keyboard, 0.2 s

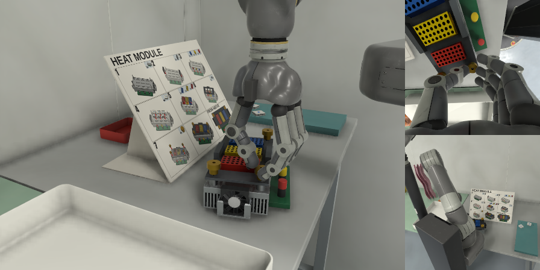R 105 254 549, 1 100 0, 82 -1 -57, 13, tips 0 -20 176, 30 17 178, 0 17 176, -30 17 178. Base. Camera 361, 0 35 94, 100 0 0

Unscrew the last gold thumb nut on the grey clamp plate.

> d1 q1 middle 0 0 2
